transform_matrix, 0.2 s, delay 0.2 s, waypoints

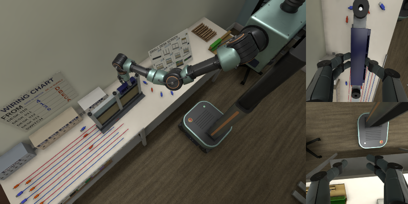R 131 -256 134, -5 4 -100, 2 100 4, 45, tips 0 -31 145, 12 30 146, -12 30 146. L 527 565 281, 2 -1 -100, -100 -5 -2, 27, tips 0 24 145, 12 -20 146, -12 -20 146. Base. Camera -49 852 1271, 32 -30 -90, -68 -73 0
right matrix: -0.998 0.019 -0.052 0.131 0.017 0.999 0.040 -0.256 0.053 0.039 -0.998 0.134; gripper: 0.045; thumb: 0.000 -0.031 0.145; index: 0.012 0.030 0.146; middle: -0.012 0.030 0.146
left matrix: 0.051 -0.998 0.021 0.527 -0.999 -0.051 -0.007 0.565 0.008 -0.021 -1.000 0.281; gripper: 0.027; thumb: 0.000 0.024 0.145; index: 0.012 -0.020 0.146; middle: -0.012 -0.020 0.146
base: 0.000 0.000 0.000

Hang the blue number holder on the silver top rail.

right matrix: -0.998 0.019 -0.052 0.130 0.017 0.999 0.041 -0.256 0.052 0.040 -0.998 0.134; thumb: 0.000 -0.033 0.146; index: 0.012 0.031 0.146; middle: -0.012 0.031 0.146
left matrix: 0.051 -0.998 0.021 0.527 -0.999 -0.051 -0.006 0.565 0.007 -0.021 -1.000 0.278; gripper: 0.013; thumb: 0.000 0.011 0.140; index: 0.012 -0.009 0.143; middle: -0.012 -0.007 0.142
base: 0.000 -0.001 0.000
